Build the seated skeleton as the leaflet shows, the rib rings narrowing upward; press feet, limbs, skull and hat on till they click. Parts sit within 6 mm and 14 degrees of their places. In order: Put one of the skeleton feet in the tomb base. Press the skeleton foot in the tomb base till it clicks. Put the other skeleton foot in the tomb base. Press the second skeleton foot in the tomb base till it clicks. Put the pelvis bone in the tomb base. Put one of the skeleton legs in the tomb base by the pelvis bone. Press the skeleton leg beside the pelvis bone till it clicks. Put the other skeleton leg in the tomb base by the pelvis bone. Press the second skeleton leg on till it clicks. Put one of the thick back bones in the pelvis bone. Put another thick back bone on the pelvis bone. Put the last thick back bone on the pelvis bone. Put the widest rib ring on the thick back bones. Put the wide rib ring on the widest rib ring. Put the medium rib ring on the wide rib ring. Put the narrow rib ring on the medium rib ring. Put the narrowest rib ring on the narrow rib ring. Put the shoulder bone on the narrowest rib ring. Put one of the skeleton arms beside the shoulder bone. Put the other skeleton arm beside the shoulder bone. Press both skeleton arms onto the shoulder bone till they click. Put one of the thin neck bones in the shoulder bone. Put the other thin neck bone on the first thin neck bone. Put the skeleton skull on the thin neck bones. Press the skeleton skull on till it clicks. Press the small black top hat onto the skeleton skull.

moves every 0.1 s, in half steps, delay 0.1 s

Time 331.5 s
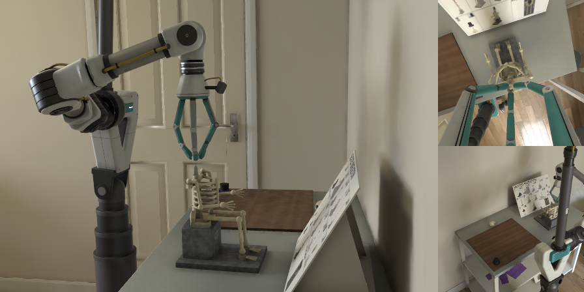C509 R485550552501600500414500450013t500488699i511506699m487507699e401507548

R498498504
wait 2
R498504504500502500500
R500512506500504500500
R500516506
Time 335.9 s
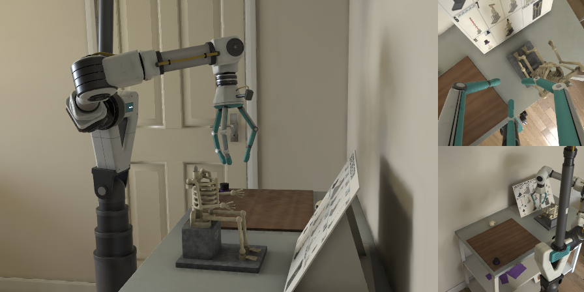C509 R511560580506599486402503479056t500465699i530518699m470517699e423500555

R582544599491530487500e593486551
R583542600490530485500
R583544600490530485500
R582544599490530485500
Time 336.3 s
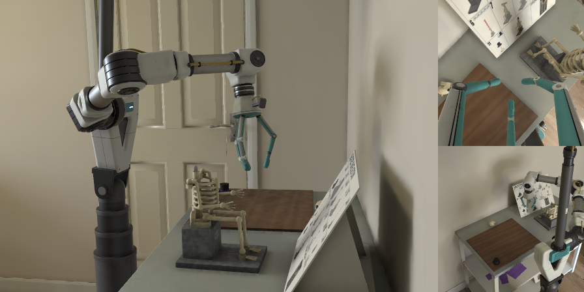C509 R526568597511597478401510496056t500465699i530518699m470517699e441497564

R582544599490530482500
R582544599490530482500
R582544599490528482500
R583544600490528482500e590516605
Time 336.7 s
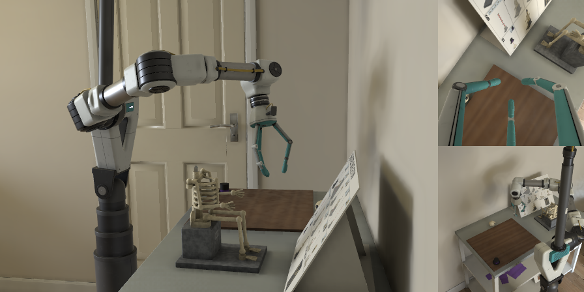C509 R541576613514594470403519514056t500465699i530518699m470517699e458497578

R582544599491528481500e584520610
R582544599491526481500e578526615
R582544599493526480500
R583544597493524480500
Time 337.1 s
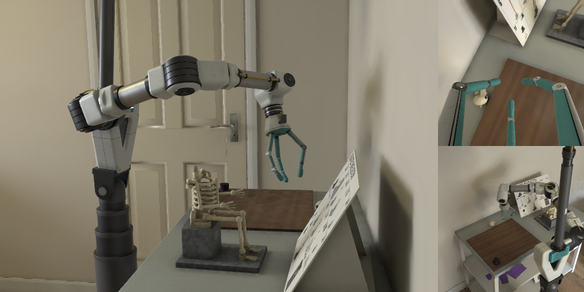C509 R556584629518591462409530528056t500465699i530518699m470517699e474500598

R582544599494524481500
R582546596493522483500
R578550586493520483500
R572554570494518484500
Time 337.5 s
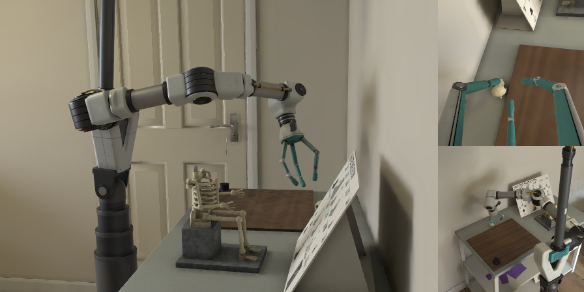C509 R573593647521587455418541541056t500465699i530518699m470517699e487511628

R552552537497512487500
R532546509498508489500
R513530494
R505514493
